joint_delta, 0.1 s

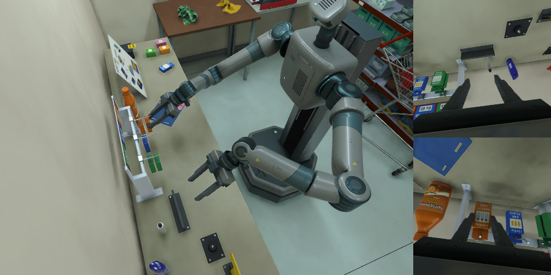R joints 53 15 -43 92 10 -80 42, 850 -113 148, 82 0 -58, 0 100 0, 49. L joints 92 57 -88 108 55 -66 59, 755 341 227, 71 0 -71, -1 100 0, 72. Torso joints 606. Base. Camera 839 711 1093, -19 -55 -81, -94 34 0

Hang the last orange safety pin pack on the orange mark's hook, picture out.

R502498500489500509498496 B500500500
